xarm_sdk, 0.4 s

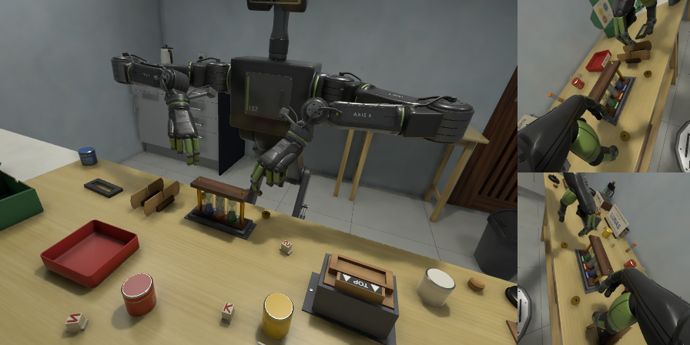R 351 -138 137, 0 0 -100, 72 70 0, 35, tips 15 22 124, 24 72 125, 6 72 125, -10 41 62, -22 40 56. L 351 114 110, -2 -1 -100, -80 61 1, 58, tips 15 -11 124, 24 -83 126, 6 -83 126, -10 -40 63, -21 -39 57. Base. Camera 913 278 466, -83 -29 -48, -37 93 7
right.set_servo_cartesian([350.7, -137.7, 136.7, 179.9, -0.1, 134.2])
right.set_gripper_position(307)
right.move_thumb(14.7, 21.9, 124.5)
right.move_index(23.6, 71.5, 125.0)
right.move_middle(5.8, 71.6, 124.6)
right.move_ring(-9.6, 40.7, 62.4)
right.move_little(-21.8, 39.7, 56.4)
left.set_servo_cartesian([351.2, 114.0, 110.0, 179.3, -1.1, -127.2])
left.set_gripper_position(509)
left.move_thumb(15.2, -10.7, 124.3)
left.move_index(24.1, -83.0, 125.5)
left.move_middle(6.4, -83.4, 125.8)
left.move_ring(-9.7, -39.8, 63.2)
left.move_little(-21.5, -39.1, 57.2)
base.move(0.0, 0.0, 0.0)

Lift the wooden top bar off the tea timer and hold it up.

right.set_servo_cartesian([351.4, -146.7, 162.8, 180.1, -0.2, 132.0])
right.set_gripper_position(306)
right.move_thumb(14.8, 21.3, 123.7)
right.move_index(24.1, 71.9, 125.0)
right.move_middle(5.8, 71.6, 125.7)
right.move_ring(-9.6, 40.7, 64.8)
right.move_little(-21.8, 39.6, 58.7)
left.set_servo_cartesian([368.6, 89.9, 147.1, 178.9, -0.5, -109.7])
left.set_gripper_position(513)
left.move_thumb(15.3, -10.4, 124.3)
left.move_index(24.1, -83.6, 125.5)
left.move_middle(6.4, -83.5, 125.8)
left.move_ring(-9.7, -39.9, 65.8)
left.move_little(-21.5, -39.1, 59.5)
